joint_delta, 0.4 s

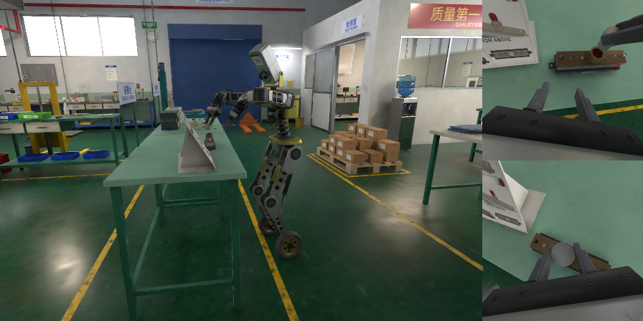R joints 93 43 -90 115 -112 69 51, 492 -95 163, 49 23 -84, 42 -91 0, 43. L joints 101 38 -100 133 -120 70 76, 401 48 154, 51 -26 -82, -45 -89 0, 50. Torso joints 416. Base. Camera 883 1827 424, -30 -92 -26, -95 31 -2

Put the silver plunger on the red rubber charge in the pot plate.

R485511482514473483512489 L503500502501504502499500 T498
